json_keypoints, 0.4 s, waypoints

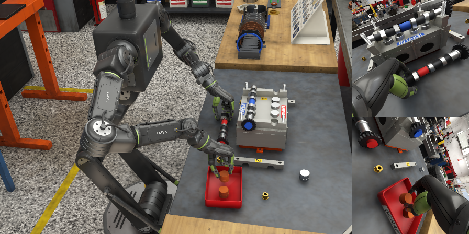R 414 -324 54, 18 -25 -95, 87 50 3, 17, tips 14 24 124, 15 66 125, 7 45 62, -10 43 56, -22 41 51. L 362 48 17, 1 -36 -93, -100 1 -2, 19, tips 15 -23 124, 15 -71 125, 7 -44 74, -10 -40 66, -21 -39 59. Base. Camera 560 -1371 1026, -23 79 -57, 97 22 -7
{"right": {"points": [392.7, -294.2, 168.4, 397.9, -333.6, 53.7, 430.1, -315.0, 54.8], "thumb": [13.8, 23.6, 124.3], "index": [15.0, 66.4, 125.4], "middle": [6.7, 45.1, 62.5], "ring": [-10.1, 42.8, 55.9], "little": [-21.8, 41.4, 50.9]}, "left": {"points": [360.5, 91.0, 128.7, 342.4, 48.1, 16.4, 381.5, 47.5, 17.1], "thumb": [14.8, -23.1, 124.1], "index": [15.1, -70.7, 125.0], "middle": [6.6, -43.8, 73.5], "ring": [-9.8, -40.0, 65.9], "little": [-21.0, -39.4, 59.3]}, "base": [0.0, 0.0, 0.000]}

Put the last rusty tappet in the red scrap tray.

{"right": {"points": [393.1, -294.9, 147.4, 404.5, -330.1, 32.7, 423.8, -319.0, 33.4], "thumb": [13.8, 26.6, 123.5], "index": [15.0, 63.7, 124.5], "middle": [6.7, 45.2, 63.5], "ring": [-10.6, 42.3, 56.4], "little": [-21.1, 40.6, 51.6]}, "left": {"points": [360.7, 90.9, 128.6, 342.7, 48.0, 16.3, 381.6, 47.4, 17.0], "thumb": [14.9, -22.9, 124.1], "index": [15.0, -70.5, 125.0], "middle": [6.6, -43.9, 73.7], "ring": [-9.9, -39.8, 65.2], "little": [-20.7, -39.4, 59.3]}}
